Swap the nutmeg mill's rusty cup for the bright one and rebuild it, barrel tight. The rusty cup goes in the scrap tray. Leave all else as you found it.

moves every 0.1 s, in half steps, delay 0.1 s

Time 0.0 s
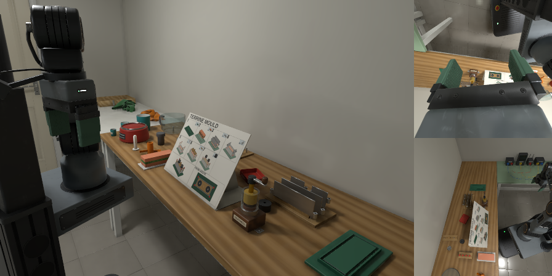C518 R435546368500600501417500556094e398493444

hold
R500494500
R500480500e500482500
R500464500e500464500
R500454500e500456500
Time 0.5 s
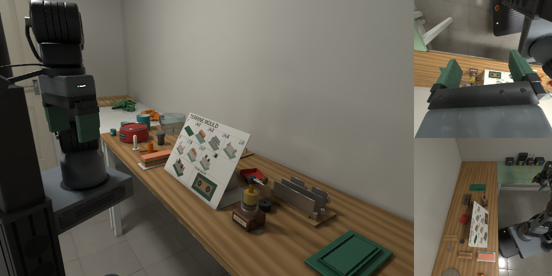C518 R435542368500600501417500556094e398492444

R500452500e500458500
R500456500e500460500
R500468500e500460500
R500484500e500472500
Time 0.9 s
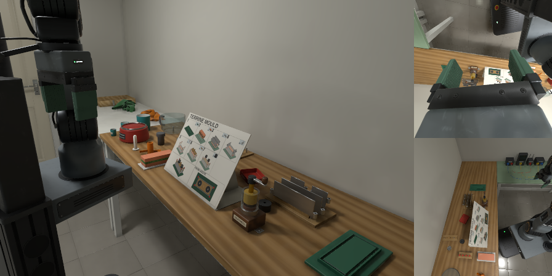C518 R434533368500600501417500556094e398482444

hold
hold
hold
hold
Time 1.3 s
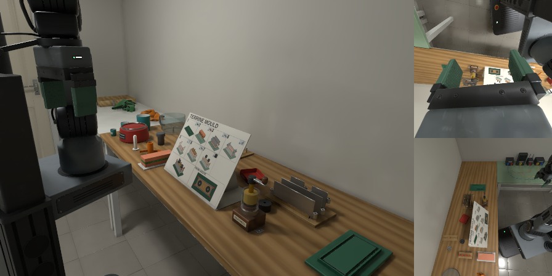C518 R434532368500600501417500556094e398479444

hold
B506500493
B517500479
B530499461
B541498447
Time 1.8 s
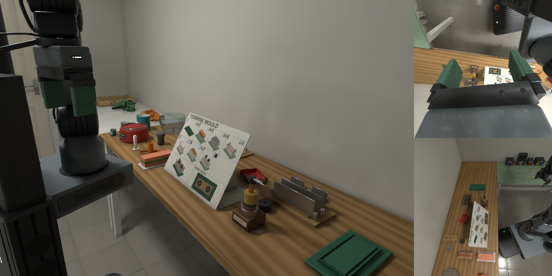C518 R434532368500600501419500558094e399479446

R500500502 B550497438
R500500500 B555497432
B557496430
B555496432
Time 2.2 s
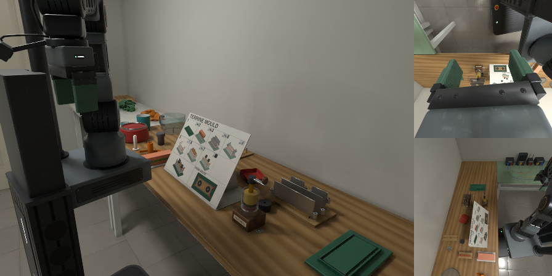C518 R434532377500600501430500572094e413479459

B551497438
B543498449
B533499461
B521499475
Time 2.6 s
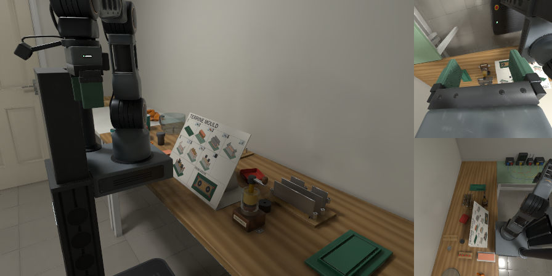C518 R436531386500600501445500584094e431479471

R498500498
R500500498
hold
hold
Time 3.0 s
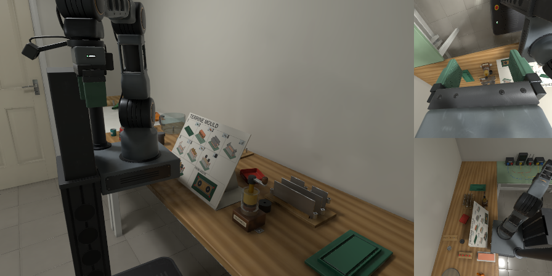C518 R436532388500600501449500586094e435479473

R502500502
hold
hold
hold
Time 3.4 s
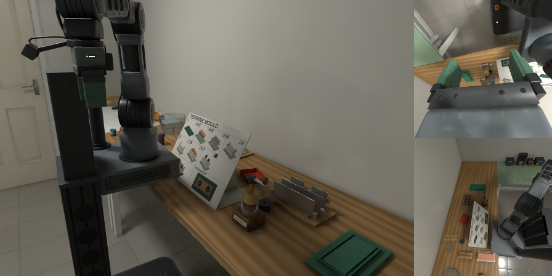C518 R436532388500600501449500586094e435479473

R522510510500510500460
R544522521498520500460
R568532531498528500460
R583540539500534498460
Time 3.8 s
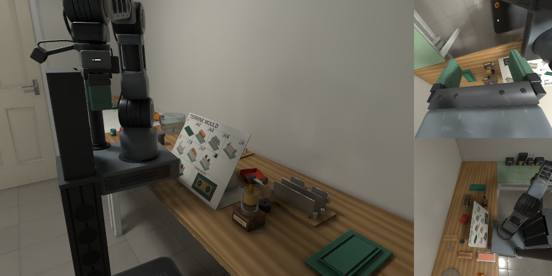C518 R441534390500600500455500589091e435479475

R589544541500538498464
R591544541500540500500
R591544543500540500500
R591544541500540498500
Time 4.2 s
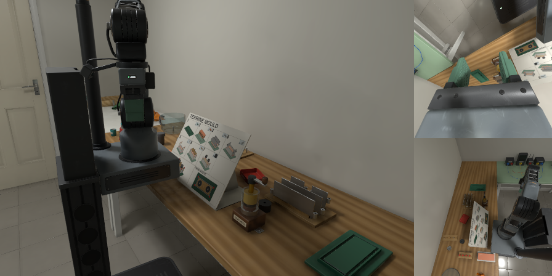C518 R459543399500600500481500598055e436479479

R591544541500540498500
R591546543500540498500
R591546543500540498500
R591544543500540498500
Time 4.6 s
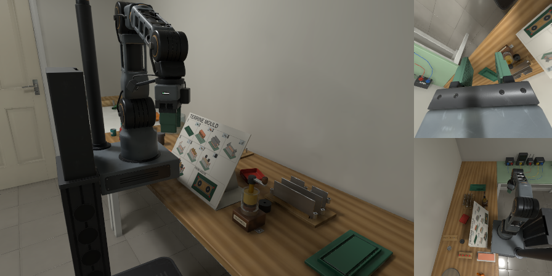C518 R479553408500600500511500599046e437479478

R591544541500540498500
R591546541502540498500
R591544541502538498500
R591544541500538498500
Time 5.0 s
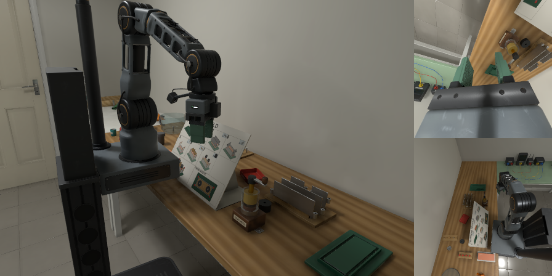C518 R498562417500600500540500592046e443479473

R593544541500540498500
R593546543502540498500
R591544541502538498500
R583540539500536498500
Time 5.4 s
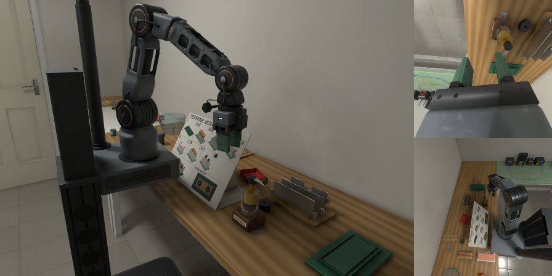C518 R518572427500600500565500576046e455482468

R566532531500530498500
R546522519500520498500
R522510508
R508502502500502500500
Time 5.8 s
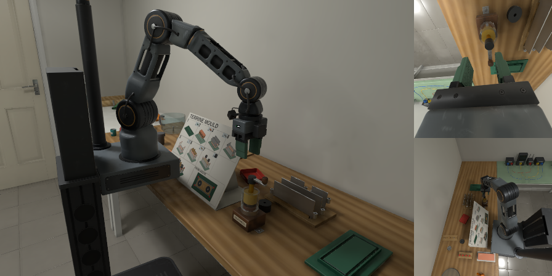C518 R532579433500600500580500561046e465486466

hold
hold
hold
R506520498
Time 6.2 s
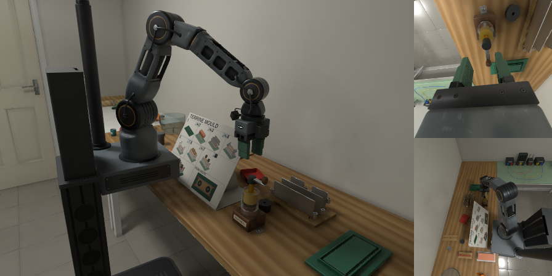C518 R533579434500600500580500560046e466487466

R512542498500502500500
R516562498
R512568498500502500500
R506568498
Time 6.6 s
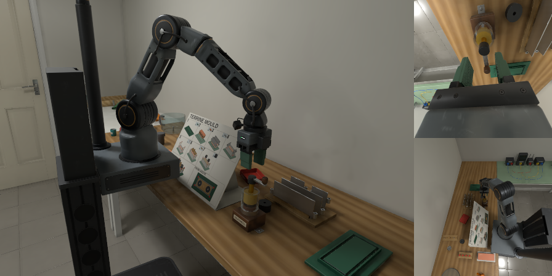C518 R535589433499600500581501559046e471489464

R502562500
R500546500
R500532500
R500518500
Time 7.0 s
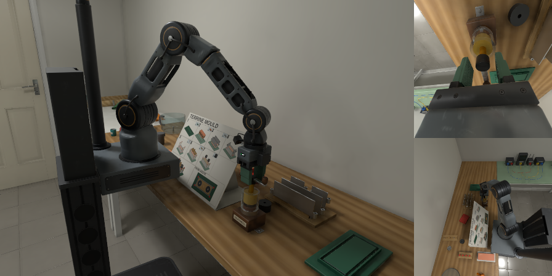C518 R535601433500600500581500559046e478494461

hold
hold
R500498500500500500460
R500500500500500500460
R500500500500500500460
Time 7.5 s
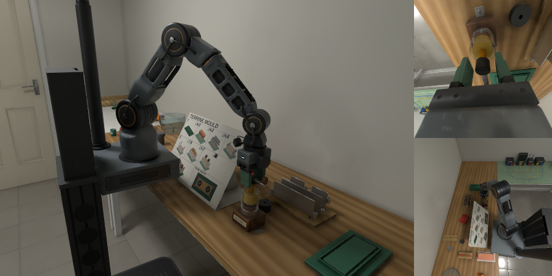C518 R535602433500600500581500559046e479495460

hold
R500500500500500500463
hold
hold
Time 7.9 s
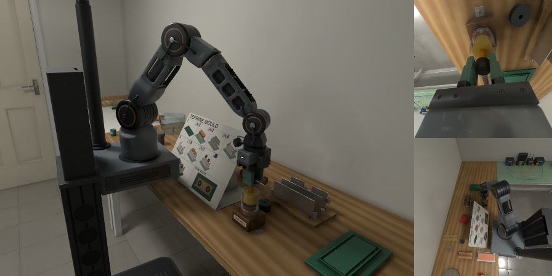C518 R535603433500600500581500559025e479495460

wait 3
R500476500
R500452500
R500434500
R502426500
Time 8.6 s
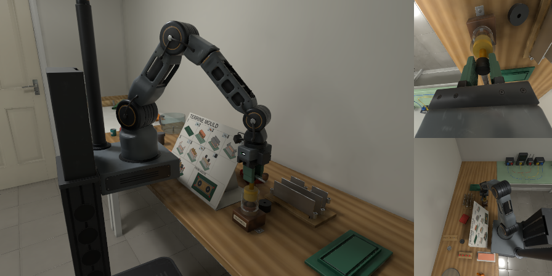C518 R535598433500600500581500559025e476493461

R514428494
R532442486
R560474473
R581506463
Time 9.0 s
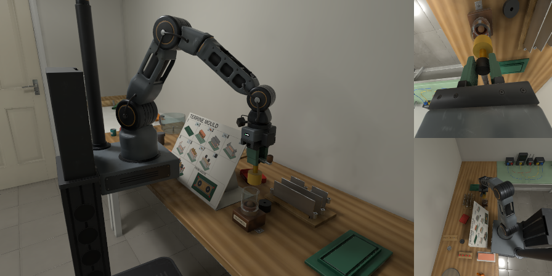C518 R539583432500600500581500559025e472490463

R589524459
R589530461
R582542465
R574558469
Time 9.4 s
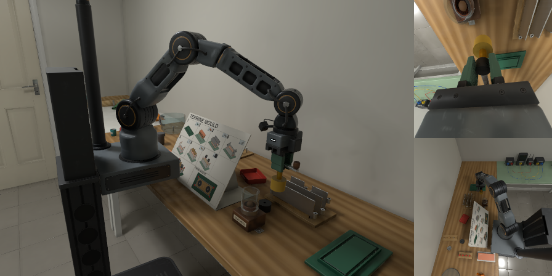C518 R557587424499600500581501559025e486503457

R552578477
R530592486
R514596494
R504590498
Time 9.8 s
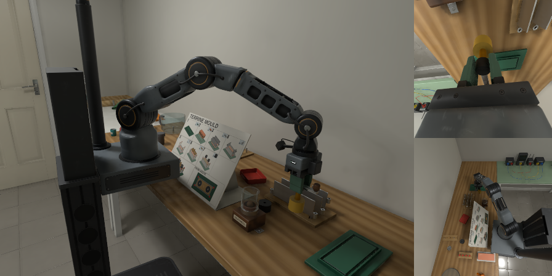C518 R568603419499600500581501559025e498520452

R500568500
R498546500
R500520500
R500506500
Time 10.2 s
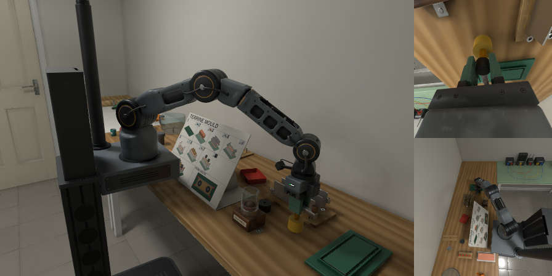C518 R569618418500600500581500559025e501528450

hold
hold
hold
R500508500498500498500
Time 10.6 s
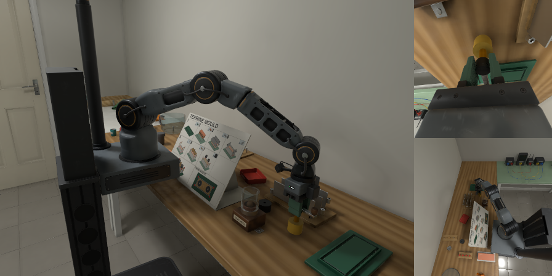C518 R569619418500600500581500559025e501528450

R500516500496500496500
R500518500
R500512498
R500506498
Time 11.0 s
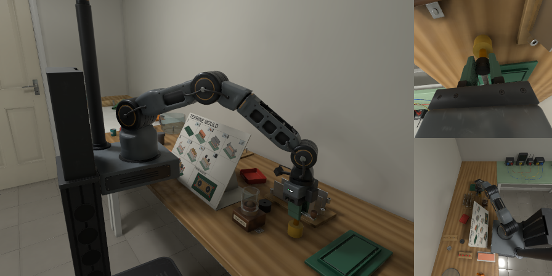C518 R569622418501600498581500559025e501529450

hold
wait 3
R500498502
hold
hold
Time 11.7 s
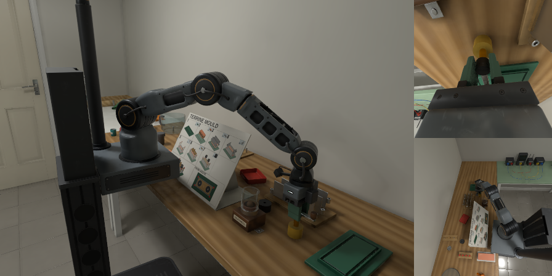C518 R569623418501600498581500559025e502530450

hold
R500500500498500500517
hold
hold
hold
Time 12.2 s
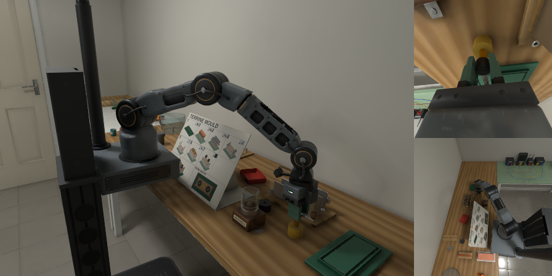C518 R569623418501600497581501559026e502530450

hold
hold
hold
hold
R500476500
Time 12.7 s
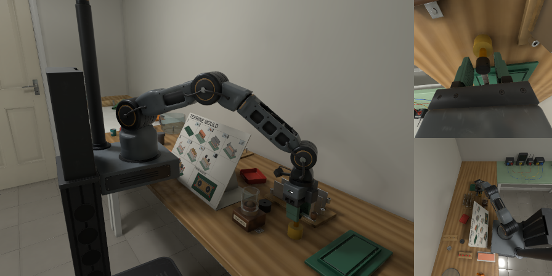C518 R569623418501600497581500559042e502529450

R498450500502500500500
R496426502
R490418504502506500538
R476434512502534500500
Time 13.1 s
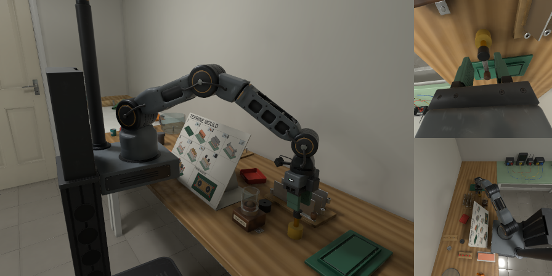C518 R569611418502600498581500558042e500524451

R458462519502566502500
R446482527502584502500
R438492529502590500500
R436496529502592500500
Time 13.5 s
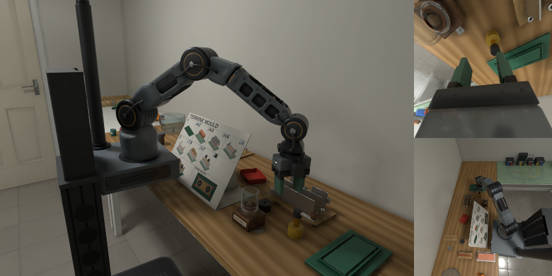C518 R559603423500600499599500513055e493512454

R436498529502592500500
R436498531502592500500
R436498529502592500500
R442502527502590500500
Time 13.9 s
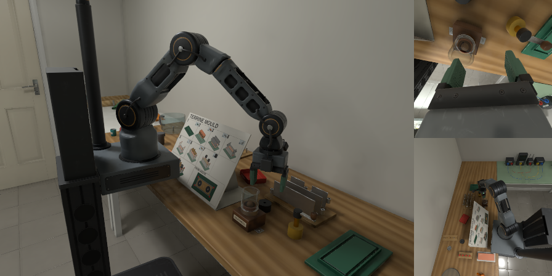C518 R545603429500600500585500447080e485501458

R452510523500588500500
R466528516500588500500
R480544510502588500500
R492558504502588500500
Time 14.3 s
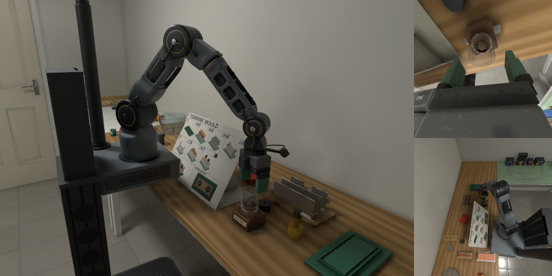C518 R535606434500600500534500406080e480496460

R500562500500582500500
R502550500500554500500
R500534500500524500460
R500518500500508500460
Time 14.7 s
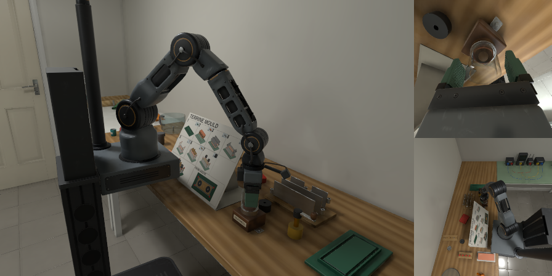C518 R535618434500600500485500401080e486502457

R500504500500502500460
hold
R500500500500500500460
R500500500500500500460
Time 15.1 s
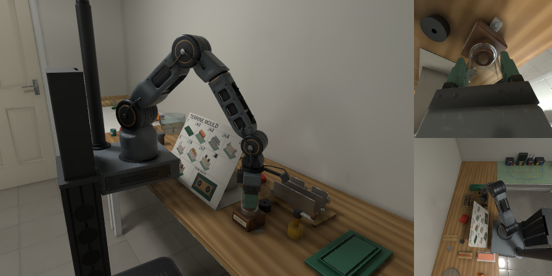C518 R535619434500600500483500401059e487503457

R500500502500498500460
R500500502500500500490
R500500502500500500490
R500500502500500500490
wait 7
R500500502500486500500
R500500500500470500500
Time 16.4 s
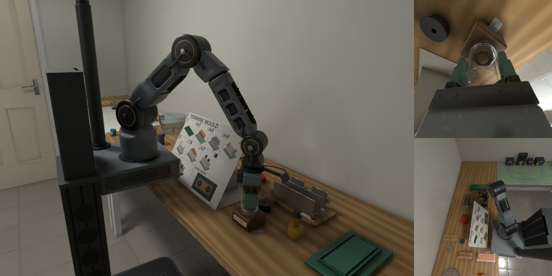C518 R535619434500600500483500401057e487503457

R500500500500450500500
R500500500500432500500
R500500500498414500500
R500500498498398500500
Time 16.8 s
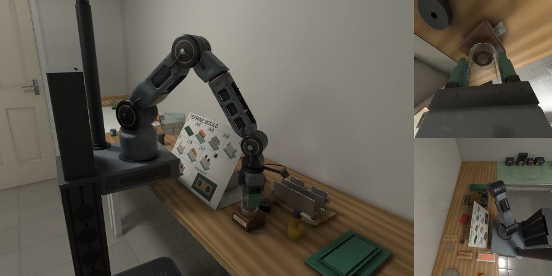C518 R535619434500600500517500402057e487503457

R500500498498392500500
R500500498498390500500
R500500498498390500500
R500500498498390500500
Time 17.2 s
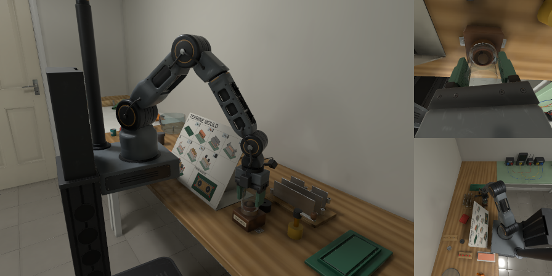C518 R535619434500600501582501443057e486503457

R500500498498390500500
R502500498498390500500
R502500498498388500500
R502500498498390500500
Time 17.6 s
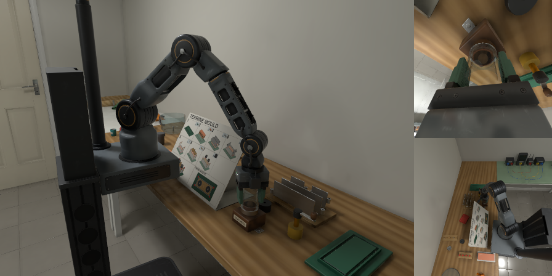C518 R535619434500600501598500521057e486503456

R502500498498390500500
R502500498498390498500
R502500498498388498500
R502500498498388498500
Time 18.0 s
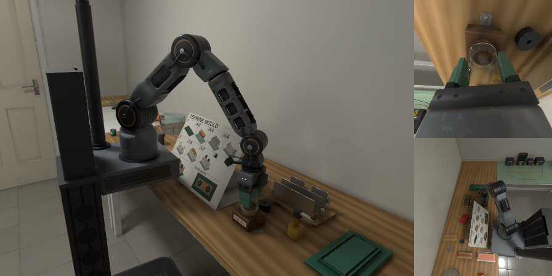C518 R535619434499600501552500585057e486503456

R502500498498390498500
R504500500498390498500
R504500500498390498500
R504500500498390498500
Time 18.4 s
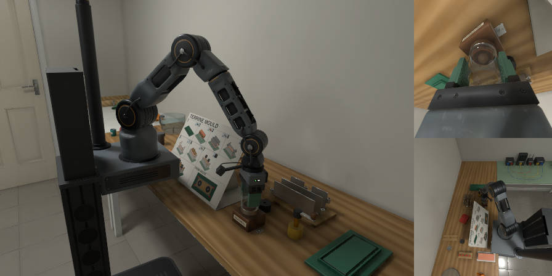C518 R535619434499600501472499596057e486503457

R502500500498390498500
R502500500498390498500
R502500500498388498500
R502500500498390498500
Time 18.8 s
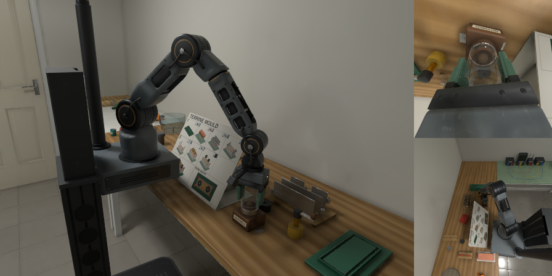C518 R535619434499600500411499545057e486503457

R502500502500390498500
R502500502500390498500
R502500502500390498500
R502500502500398498512
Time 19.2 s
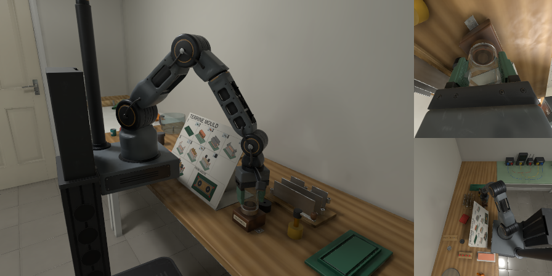C518 R535619434499600500406499465057e486503457

R502500500500434498500
hold
hold
R498500500
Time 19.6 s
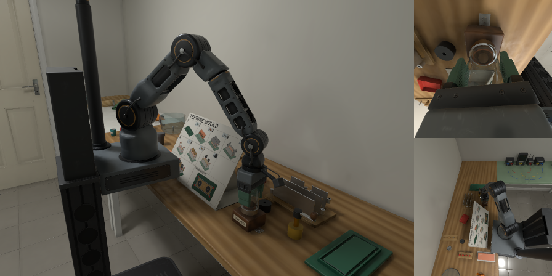C518 R535618434500600500434500425067e486503457

hold
R500500500500508500500
R500500500500546500500
R500500500500586500500
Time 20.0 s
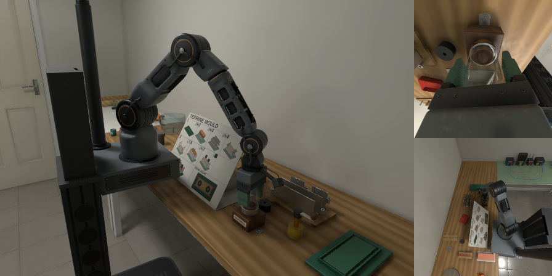C518 R535618434500600500432500426069e486503457

R500500500500606500500
R500500500500610500500
R500500500500610500500
R500500500500608500500
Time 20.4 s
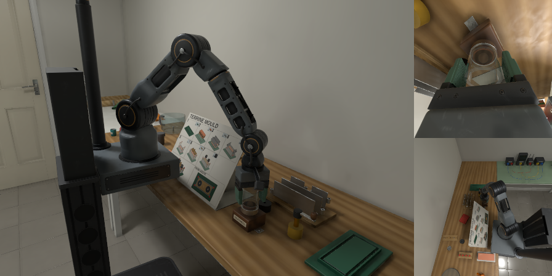C518 R535619434500600500401500489069e486503457

R500500500500608498500
R500500500502610498500
R500500500502610500500
R500500500500610500500
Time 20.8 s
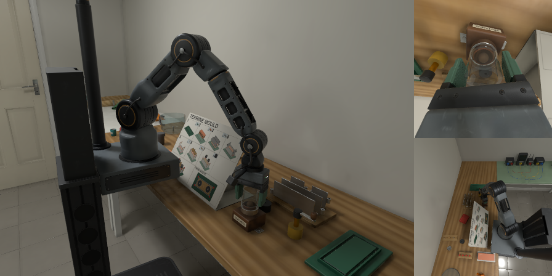C518 R535619434500600500424500565069e486503457

R500500500500610500500
R500500502500610500500
R500500502500608500500
R500500500500608498500
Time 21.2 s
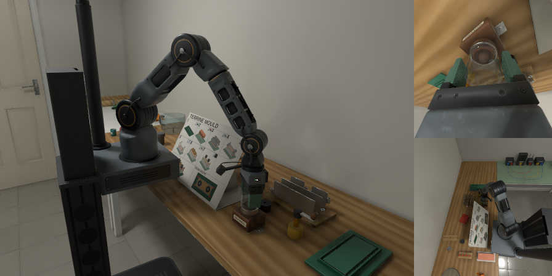C518 R535619434500600500495500600069e486503457

R500500500502610498500
R500500500502610498500
R500500500500608500500
R500498500500610500500
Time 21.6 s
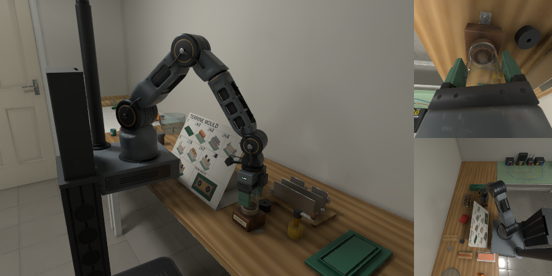C518 R535619434500600500569500572069e486503457

R500498500502608500500
R500500498502602500500
R500502500500566500500
hold
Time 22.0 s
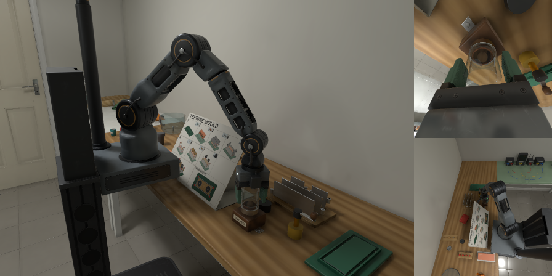C518 R535618434500600500600500501069e486503457

hold
R500498500500500500460
R500498500500500500460
R500500500500500500460
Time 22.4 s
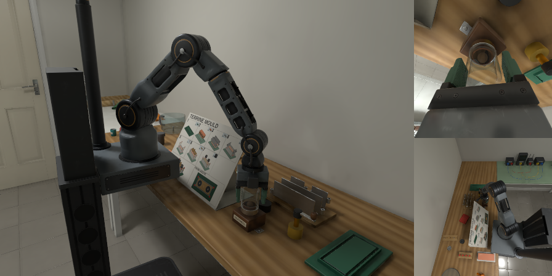C518 R535619434500600500600500491069e486503457

hold
R500500500500500500460
R502500500500500500490
R502500500500500498490
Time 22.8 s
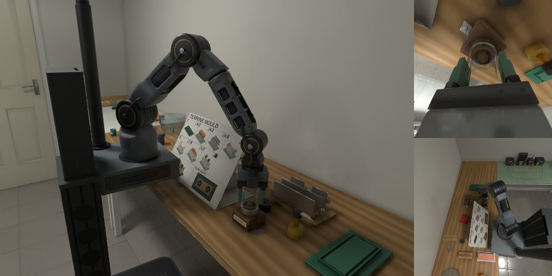C518 R535618434500600500600500490057e486503457

R502500500500500498490
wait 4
R500500500500476500500
R500500500500450500500
R500500500500422500500
R500500500500402500500
